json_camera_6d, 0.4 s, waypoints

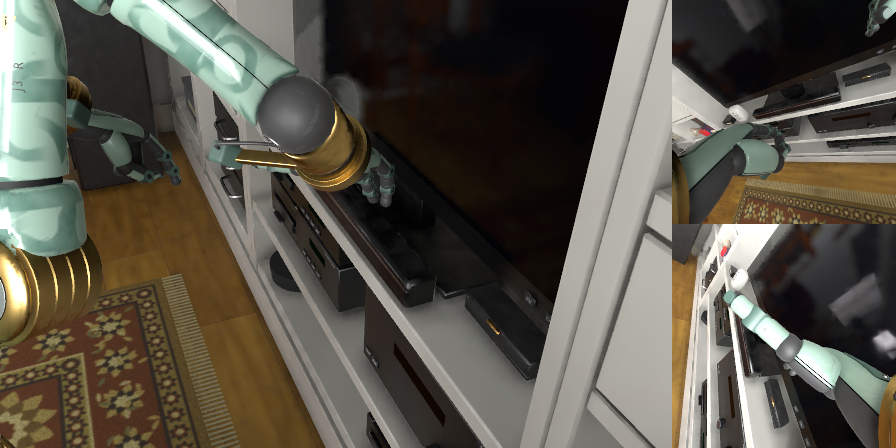R 20 -1 651, 8 78 62, 47 -58 66, 59, tips 103 18 36, 18 89 104, 3 90 105. L -226 -32 735, 13 91 40, -49 41 -77, 0, tips 28 -65 80, 24 -93 101, 4 -34 54. Camera 603, 0 -84 -55
{"right": {"position": [0.020, -0.001, 0.651], "rotation": [-0.877, -0.240, 0.416, 0.473, -0.578, 0.665], "gripper": 0.059, "thumb": [0.103, 0.018, 0.036], "index": [0.018, 0.089, 0.104], "middle": [0.003, 0.090, 0.105]}, "left": {"position": [-0.226, -0.032, 0.735], "rotation": [0.865, 0.095, -0.493, -0.486, 0.411, -0.772], "gripper": 0.000, "thumb": [0.028, -0.065, 0.080], "index": [0.024, -0.093, 0.101], "middle": [0.004, -0.034, 0.054]}}

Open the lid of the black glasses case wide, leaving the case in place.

{"right": {"position": [0.066, 0.058, 0.715], "rotation": [-0.740, -0.314, 0.594, 0.607, -0.693, 0.389], "gripper": 0.060, "thumb": [0.104, 0.018, 0.036], "index": [0.018, 0.089, 0.104], "middle": [0.003, 0.090, 0.105]}, "left": {"position": [-0.202, 0.030, 0.754], "rotation": [0.670, -0.181, -0.720, -0.672, 0.266, -0.691], "gripper": 0.000, "thumb": [0.028, -0.065, 0.080], "index": [0.024, -0.093, 0.102], "middle": [0.004, -0.034, 0.054]}}
